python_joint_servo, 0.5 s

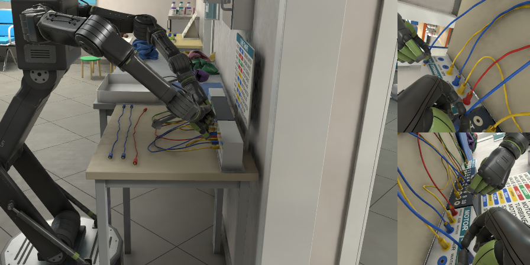R joints 95 49 -143 65 25 43 20, 593 -323 95, 58 15 -80, 2 98 20, 0, tips 17 36 107, 19 54 108, 7 44 67, -10 41 60, -21 40 54. L joints 83 -5 -109 59 72 -34 -27, 590 -136 92, 57 17 -81, 1 98 21, 0, tips 18 -37 106, 19 -55 108, 7 -44 67, -10 -41 60, -22 -40 54. Torso joints 464. Base. Camera 467 -1667 597, 6 94 -34, 100 -5 3
right.servo_j([1.665, 0.850, -2.497, 1.133, 0.435, 0.752, 0.354])
right.gripper.move(0.000)
right.move_thumb(0.017, 0.036, 0.107)
right.move_index(0.019, 0.054, 0.108)
right.move_middle(0.007, 0.044, 0.067)
right.move_ring(-0.010, 0.041, 0.060)
right.move_little(-0.021, 0.040, 0.054)
left.servo_j([1.452, -0.080, -1.908, 1.033, 1.261, -0.593, -0.477])
left.gripper.move(0.000)
left.move_thumb(0.018, -0.037, 0.106)
left.move_index(0.019, -0.055, 0.108)
left.move_middle(0.007, -0.044, 0.067)
left.move_ring(-0.010, -0.041, 0.060)
left.move_little(-0.022, -0.040, 0.054)
torso.move(0.464)
base.move(0.000, 0.000, 0.000)

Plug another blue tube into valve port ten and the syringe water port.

right.servo_j([1.496, 0.807, -2.362, 0.995, 0.304, 0.818, 0.452])
right.move_thumb(0.018, 0.039, 0.105)
right.move_index(0.019, 0.051, 0.106)
left.servo_j([1.274, -0.154, -1.674, 0.764, 1.376, -0.725, -0.839])
left.move_thumb(0.018, -0.039, 0.105)
left.move_index(0.019, -0.053, 0.107)
